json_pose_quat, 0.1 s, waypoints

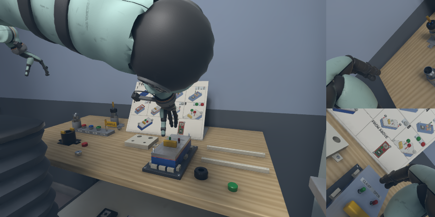R 400 -366 126, 0 0 -100, 100 2 0, 81, tips 13 -10 103, 20 88 105, 6 90 105. L 429 361 328, 0 0 -100, -100 0 0, 81, tips 13 10 103, 18 -89 104, 3 -90 105. Base. Camera -129 -592 321, 89 41 -21, 41 -91 -3
{"right": {"position": [0.400, -0.366, 0.126], "rotation": [0.000, -0.699, -0.716, -0.001], "gripper": 0.081, "thumb": [0.013, -0.010, 0.103], "index": [0.020, 0.088, 0.105], "middle": [0.006, 0.090, 0.105]}, "left": {"position": [0.429, 0.361, 0.328], "rotation": [0.001, 0.707, -0.707, 0.000], "gripper": 0.081, "thumb": [0.013, 0.010, 0.103], "index": [0.018, -0.089, 0.104], "middle": [0.003, -0.090, 0.105]}, "base": [0.000, 0.000, 0.000]}

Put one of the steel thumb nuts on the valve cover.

{"right": {"position": [0.396, -0.344, 0.126], "rotation": [0.001, -0.664, -0.748, -0.001], "gripper": 0.064, "thumb": [0.013, 0.005, 0.105], "index": [0.020, 0.078, 0.106], "middle": [0.006, 0.079, 0.105]}}
